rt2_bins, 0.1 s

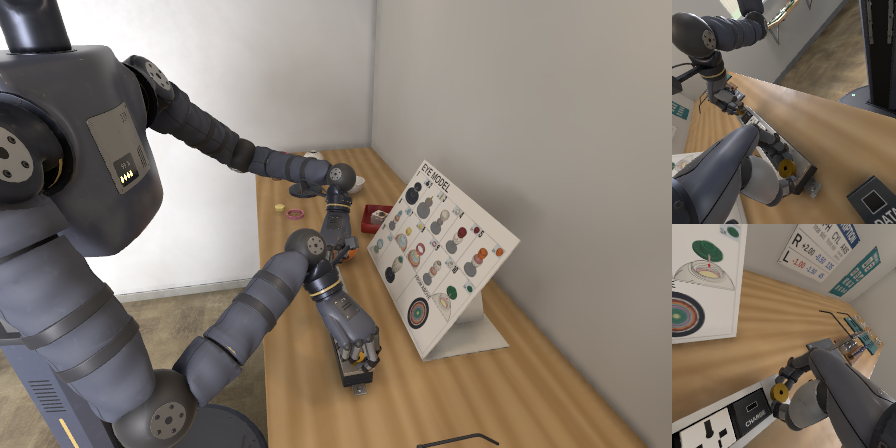R 480 -109 60, 0 0 -100, 70 -72 0, 21, tips 15 28 124, 24 64 125, 6 63 125, -10 43 56, -22 42 51. L 442 175 60, -1 0 -100, 23 97 -1, 21, tips 15 -29 124, 24 -64 125, 6 -65 125, -10 -43 56, -22 -42 51. Base. Camera 415 -594 610, 5 87 -49, 100 -6 -1

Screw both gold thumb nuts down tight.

0 128 128 128 128 128 146 204 127 124 128 128 130 128 128 130 128 128 128 128 128 128 128 128 128 127 128 128 147 204 128 131 127 128 126 128 128 126 128 128 128 128 128 128 128 128 128 128
